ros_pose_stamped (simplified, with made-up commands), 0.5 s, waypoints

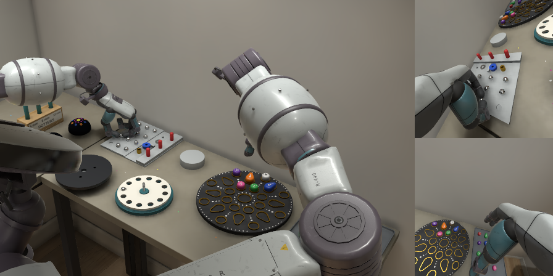R 790 27 279, 0 0 -100, 100 0 0, 119, tips 21 -14 152, 30 130 154, 6 130 155. L 684 637 7, -6 3 -100, -88 46 7, 1, tips 24 -42 132, 27 -73 134, 9 -54 86. Camera 20 -719 962, 51 67 -54, 80 -60 2
right_pose: {position: {x: 0.7904, y: 0.0270, z: 0.2793}, orientation: {x: -0.707, y: -0.707, z: 0.000, w: 0.000}}
right_gripper: {position: 0.1190}
right_thumb: {thumb_x: 0.0213, thumb_y: -0.0136, thumb_z: 0.1519}
right_index: {index_x: 0.0299, index_y: 0.1296, index_z: 0.1536}
right_middle: {middle_x: 0.0057, middle_y: 0.1303, middle_z: 0.1545}
left_pose: {position: {x: 0.6840, y: 0.6373, z: 0.0071}, orientation: {x: 0.517, y: -0.855, z: -0.028, w: 0.017}}
left_gripper: {position: 0.0009}
left_thumb: {thumb_x: 0.0241, thumb_y: -0.0419, thumb_z: 0.1324}
left_index: {index_x: 0.0270, index_y: -0.0726, index_z: 0.1340}
left_middle: {middle_x: 0.0088, middle_y: -0.0537, middle_z: 0.0855}

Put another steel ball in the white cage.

right_pose: {position: {x: 0.7908, y: 0.0272, z: 0.2791}, orientation: {x: -0.707, y: -0.707, z: 0.000, w: 0.000}}
left_pose: {position: {x: 0.6834, y: 0.6374, z: 0.0238}, orientation: {x: 0.517, y: -0.855, z: -0.030, w: 0.018}}
left_gripper: {position: 0.0004}
left_thumb: {thumb_x: 0.0243, thumb_y: -0.0449, thumb_z: 0.1323}
left_index: {index_x: 0.0279, index_y: -0.0698, index_z: 0.1336}
left_middle: {middle_x: 0.0088, middle_y: -0.0544, middle_z: 0.0813}
